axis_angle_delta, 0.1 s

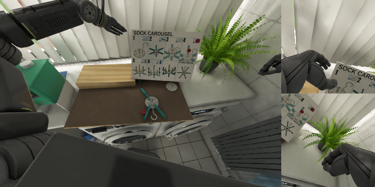R 537 -433 297, 9 1 -100, 99 9 9, 0, tips 13 37 103, 21 42 105, 4 41 105, -9 34 51, -18 33 46. L 669 231 362, 32 -77 -55, -82 -52 24, 36, tips 12 -15 104, 17 -63 105, 4 -63 105, -11 -64 102, -23 -66 92. Base. Head 13 54. Camera 125 15 574, 57 13 -81, 22 -98 0

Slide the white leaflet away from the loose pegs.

right position: 0.0 0.0 0.0; thumb: 0.1 0.2 0.0; index: 0.0 -0.1 -0.1; middle: 0.0 -0.1 0.0; ring: 0.0 0.0 0.0; little: 0.0 0.0 0.0
left position: -1.8 0.9 -0.9; rotation: -0.31 0.95 0.07 9.5; thumb: 0.0 0.0 0.0; index: -0.1 0.0 0.0; ring: 0.0 0.0 0.0; little: 0.0 0.0 0.0
base: 0.0 0.0 0.0
